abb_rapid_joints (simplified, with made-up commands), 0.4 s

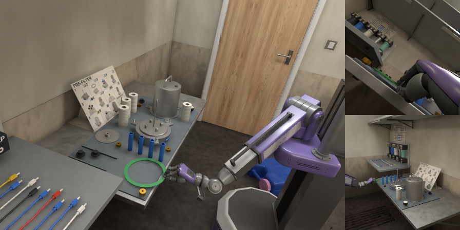R joints -45 58 124 -125 -58 135, 644 377 723, 87 0 -50, 50 0 87, 0, tips 14 39 122, 23 54 121, 5 55 123, -8 28 64, -17 30 57. Torso joints 549. Base. Camera 532 1252 1555, 13 -86 -49, -96 -22 14
MoveAbsJ [-44.6,58.0,124.2,-124.7,-57.6,135.4], v10, fine, tool0;
g_MoveTo 0.0;
Set_thumb [14.1,39.4,121.8];
Set_index [23.0,53.8,120.9];
Set_middle [5.4,54.8,122.9];
Set_ring [-7.6,28.3,64.1];
Set_little [-17.4,30.5,57.1];
Set_torso [548.5];
Set_base [0.0,0.0,0.0];

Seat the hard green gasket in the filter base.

MoveAbsJ [-44.5,61.2,115.9,-123.0,-55.7,132.3], v100, fine, tool0;
Set_thumb [15.5,56.6,114.0];
Set_index [21.7,47.3,118.9];
Set_middle [5.1,44.9,117.9];
Set_ring [-7.8,28.4,62.8];
Set_little [-16.0,30.5,58.1];
